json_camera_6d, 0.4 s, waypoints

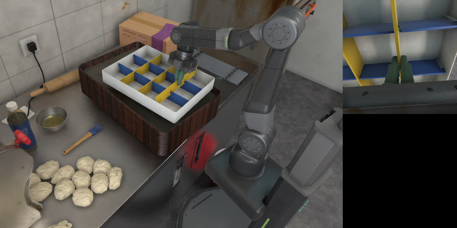R 28 -137 1196, -18 79 58, 80 46 -38, 3. Base. Camera 1766, 8 -72 -69
{"arm": {"position": [0.028, -0.137, 1.196], "rotation": [0.571, -0.395, 0.720, 0.801, 0.462, -0.381], "gripper": 0.003}, "base": [0.000, 0.000, 0.000]}

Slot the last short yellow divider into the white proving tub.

{"arm": {"position": [0.025, -0.117, 1.216], "rotation": [0.569, -0.394, 0.722, 0.802, 0.462, -0.379], "gripper": 0.000}, "base": [0.000, 0.000, 0.001]}
